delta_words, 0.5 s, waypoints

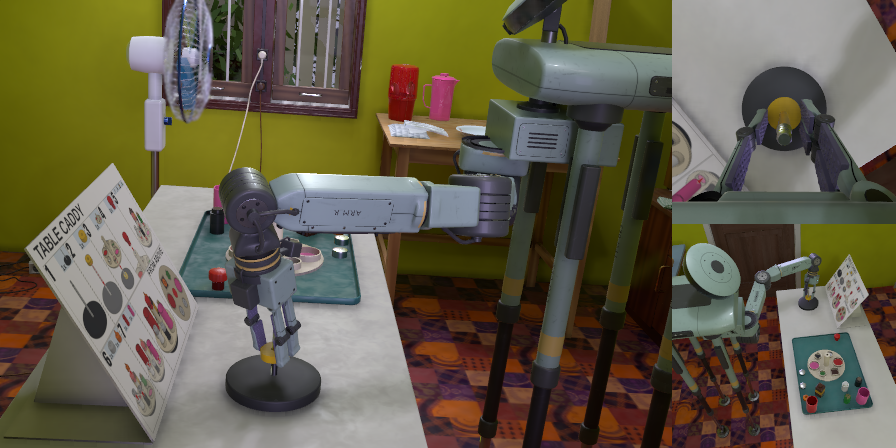R -55 524 1005, 16 96 24, 83 0 -56, 40. Base. Camera 1401, 2 31 95, 100 -7 0

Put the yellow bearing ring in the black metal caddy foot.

R left 1 down 28 tipaway 0 close 10 B500500500
